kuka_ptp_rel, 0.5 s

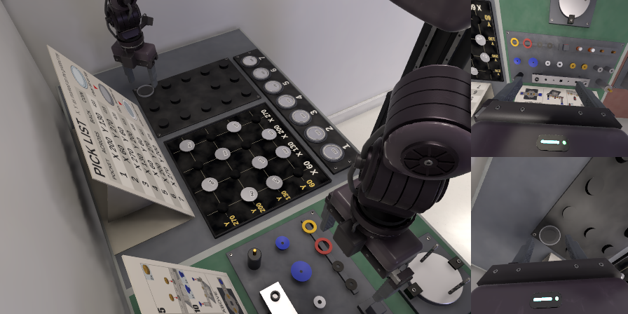R joints 68 45 -108 43 -55 12 50, 518 -474 52, 0 0 -100, -70 71 0, 64. L joints 102 62 -117 113 -73 -2 140, 417 285 237, 0 0 -100, 0 100 0, 110. Torso joints 944. Base. Camera 658 396 742, -28 -55 -79, -88 47 -2

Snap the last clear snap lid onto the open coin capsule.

R: PTP_REL {A1 -3.09, A2 -3.80, A3 -0.34, A4 -6.18, A5 2.13, A6 2.13, A7 -0.76}
